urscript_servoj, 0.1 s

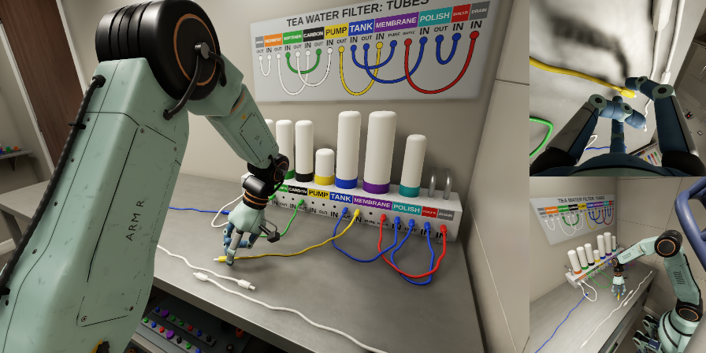R joints -5 17 107 20 62 -141, 368 117 14, -28 29 -91, -63 66 41, 31, tips 0 29 102, 18 11 147, -19 10 147. Torso joints 164. Base. Camera -52 -248 430, 80 49 -35, 50 -86 -6
servoj([-0.0957, 0.2960, 1.8731, 0.3501, 1.0770, -2.4555])
rq_move(199)
set_thumb([0.000, 0.029, 0.102])
set_index([0.018, 0.011, 0.147])
set_middle([-0.019, 0.010, 0.147])
set_torso([0.164])
set_base([0.000, 0.000, 0.0000])

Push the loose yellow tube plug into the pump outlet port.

servoj([-0.0962, 0.2952, 1.8734, 0.3496, 1.0763, -2.4543])
rq_move(214)
set_thumb([0.000, 0.029, 0.103])
set_index([0.010, 0.006, 0.147])
set_middle([-0.010, 0.005, 0.147])
set_base([0.000, 0.000, 0.0001])
